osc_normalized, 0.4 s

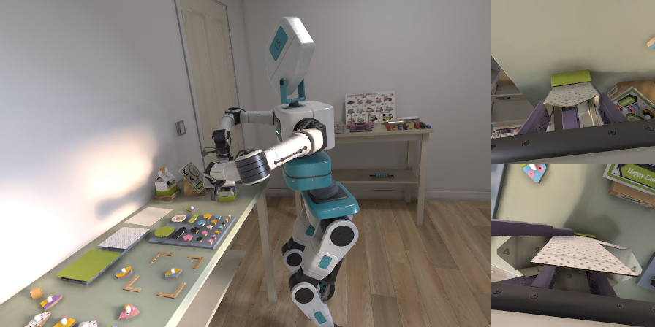R 402 -9 890, 0 2 -100, -6 -100 -2, 48. L 413 12 894, -4 -76 -65, 100 -6 0, 72. Base. Camera 267 1195 1377, 3 -96 -29, -99 1 -12

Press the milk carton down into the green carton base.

[0.003, -0.002, -0.026, 0.026, -0.002, 0.001, 0.26, 0.002, -0.002, 0.004, 0.000, 0.000, 0.000, -0.32, 0.000, 0.000, 0.000]
